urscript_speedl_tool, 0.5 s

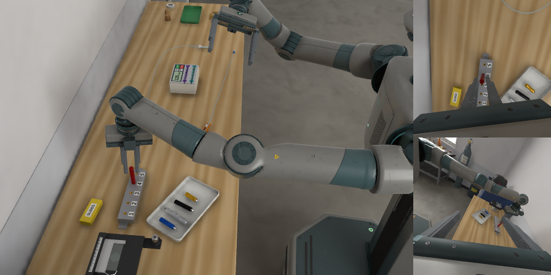R 87 688 1158, -15 39 -91, -94 -33 2, 128. L -220 916 864, -7 100 2, 98 6 18, 22. Camera 1007, 1 67 74, 100 -1 0

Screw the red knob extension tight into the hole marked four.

speedl(in_tool([0.000, 0.000, 0.000, 0.00, 0.00, 0.00]), a=5) # right
rq_move(0) # right
speedl(in_tool([0.000, 0.000, 0.001, 0.00, 0.01, -0.76]), a=5) # left
rq_move(228) # left
